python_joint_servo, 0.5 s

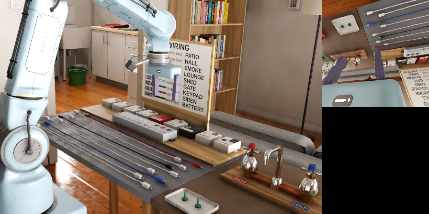R joints 6 10 -2 108 -20 74 -29, 467 -58 1076, 0 0 -100, 0 100 0, 72. Torso joints 478. Base. Camera -294 -843 1344, 68 68 -28, 72 -70 4
arm.servo_j([0.110, 0.168, -0.039, 1.881, -0.351, 1.287, -0.512])
arm.gripper.move(0.072)
torso.move(0.478)
base.move(0.000, 0.000, 0.000)

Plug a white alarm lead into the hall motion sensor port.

arm.servo_j([0.112, 0.168, -0.040, 1.881, -0.351, 1.287, -0.514])
base.move(0.000, 0.128, 0.000)
